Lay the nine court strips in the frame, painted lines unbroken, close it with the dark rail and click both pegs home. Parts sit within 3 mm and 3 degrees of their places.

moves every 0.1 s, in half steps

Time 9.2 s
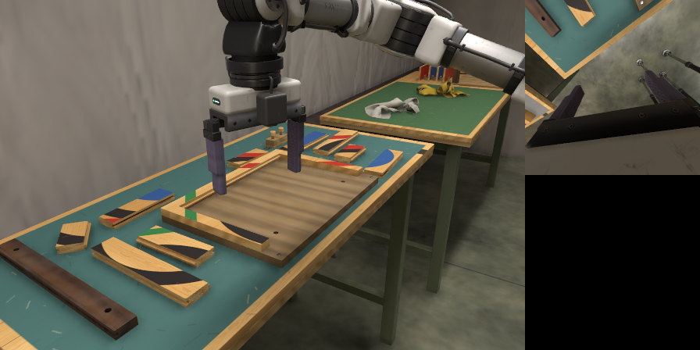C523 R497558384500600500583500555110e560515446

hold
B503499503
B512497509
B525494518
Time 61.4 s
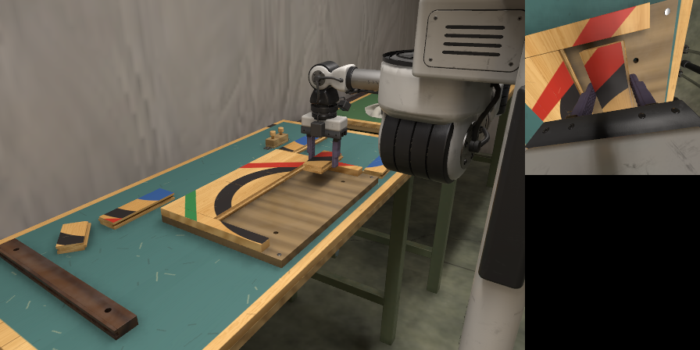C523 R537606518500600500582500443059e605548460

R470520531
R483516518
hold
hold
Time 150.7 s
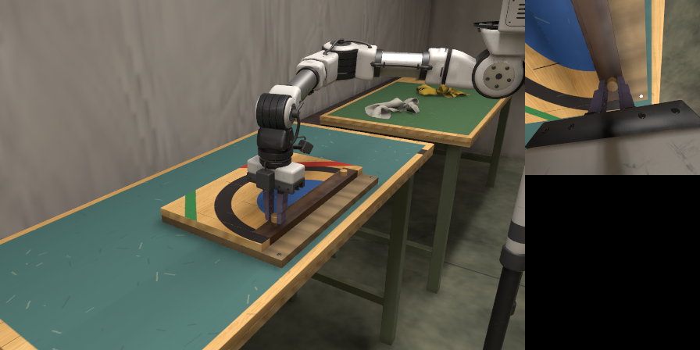C523 R503610449498600501580502440019e546540526

R499532503
hold
hold
R500510500
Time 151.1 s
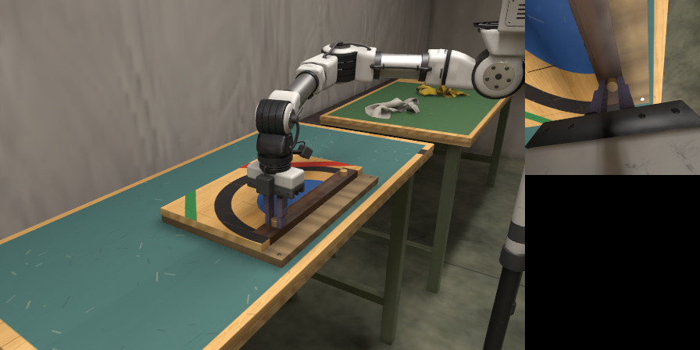C523 R503612449499600501580502440018e546542526

R500506500
R499502498
R499498498500500500500
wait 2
R499498498500500500518
hold
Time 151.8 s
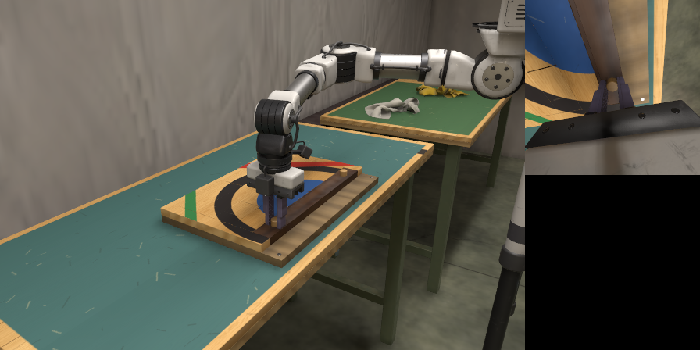C523 R503612449499600501580501441018e546542526

hold
hold
hold
hold
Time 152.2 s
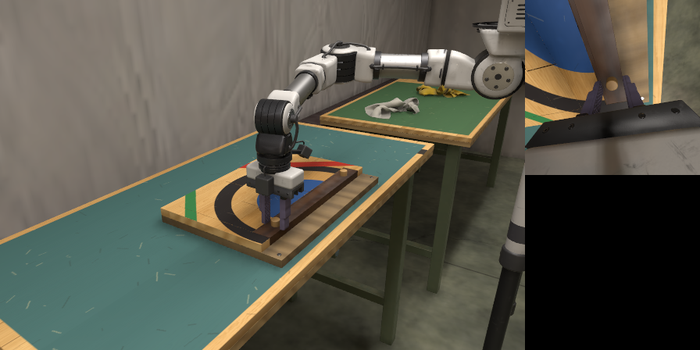C523 R503612448499600501580501441036e546541526

R500490500
R500472500
R503442501
R507414503499500498500
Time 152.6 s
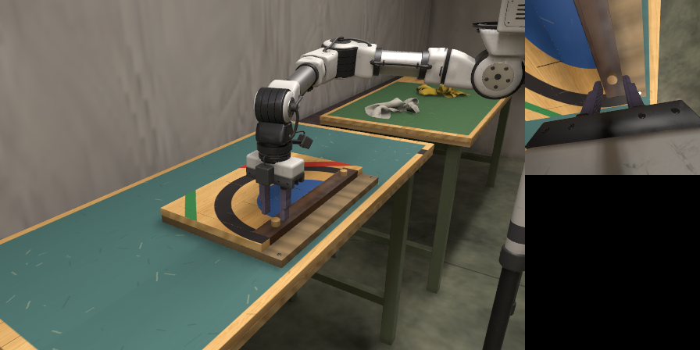C523 R503604449499600501580501441036e546539526

R516396506e510456515
R528396510
R532412512
R527434511
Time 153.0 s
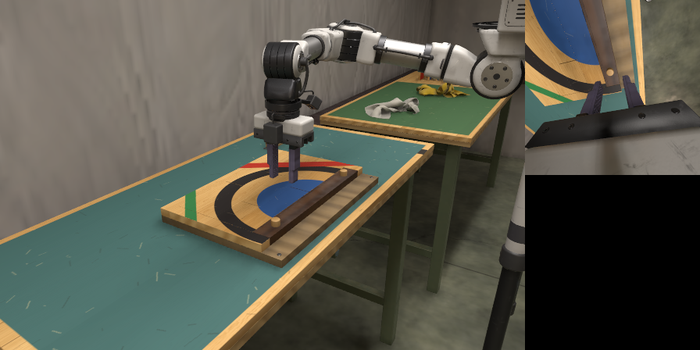C523 R508585451500600501580501441036e549529530

R517462508
hold
R503498501
hold
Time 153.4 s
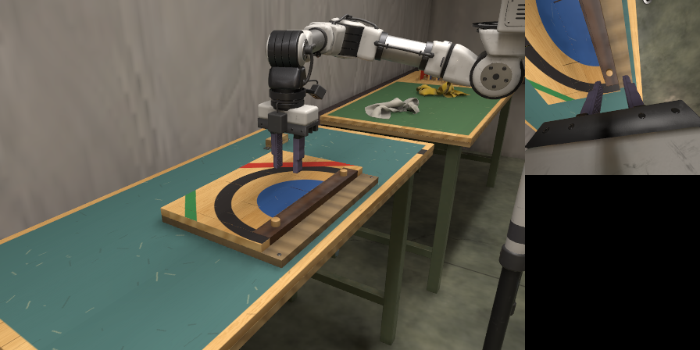C523 R510582451500600501580501441036e550527531

hold
hold
hold
hold
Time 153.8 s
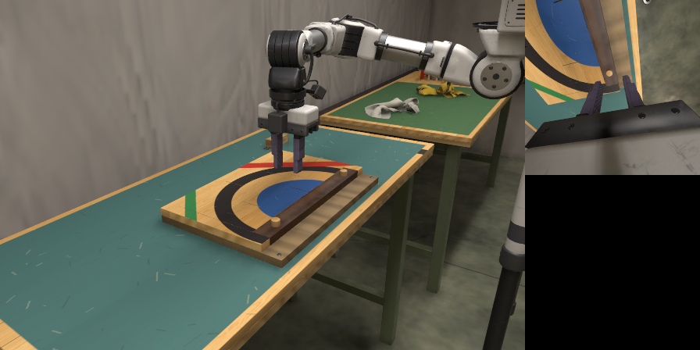C523 R510582451500600501580500441036e550527531

hold
hold
hold
hold
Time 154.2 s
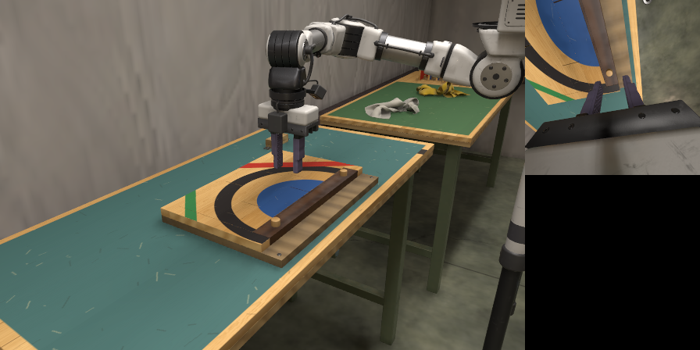C523 R510582451500600501580500441036e550527531

done
